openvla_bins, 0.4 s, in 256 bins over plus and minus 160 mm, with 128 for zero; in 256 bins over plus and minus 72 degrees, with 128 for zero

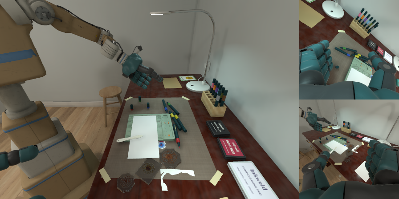R -208 146 221, 74 -10 67, 64 41 -65, 126, tips 0 -79 181, 43 73 184, 14 73 184, -14 73 184, -43 73 184. L 13 -113 750, 78 50 38, 41 5 -91, 126, tips 0 79 181, 43 -73 184, 14 -73 184, -14 -73 184, -43 -73 184. Camera 485, -2 -85 -52

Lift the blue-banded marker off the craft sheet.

174 135 159 150 129 173 152 128 138 128 128 117 128 128 117 128 128 117 128 128 117 128 167 166 149 108 83 135 155 128 119 128 128 139 128 128 139 128 128 139 128 128 139 128
